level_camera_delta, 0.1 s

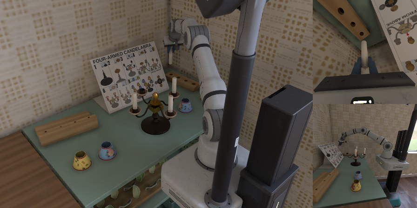R 83 725 1636, -12 86 49, -97 0 -23, 19. Base. Camera 928, 0 56 83, 100 1 0

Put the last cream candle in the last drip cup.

R481470457500491500496 B500500500
